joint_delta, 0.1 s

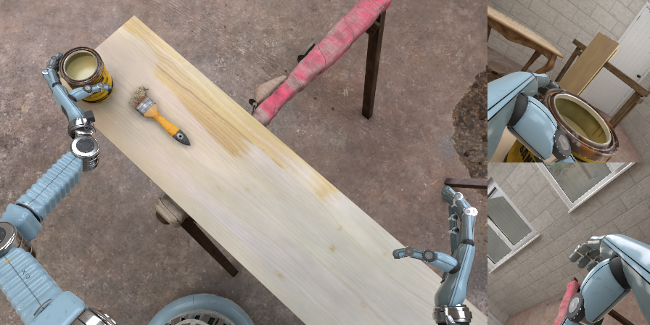R joints 29 32 3 107 -109 50 -127, 601 -101 1101, -1 98 -22, 100 3 4, 108, tips 16 10 119, 25 170 118, 7 170 118, -12 171 113, -28 167 91. L joints -13 61 0 79 149 43 7, 404 747 880, 94 16 -31, 17 -99 0, 108, tips 16 -10 119, 25 -170 118, 7 -170 117, -12 -171 113, -28 -167 91. Torso joints 388. Camera 260 83 1940, 22 17 -96, 67 -74 3

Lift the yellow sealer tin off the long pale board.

Rt500499500i500500500m500500500r500499500l500500500 L502500499500501501499500t500495503i500505504m500505504r500505504l500504505
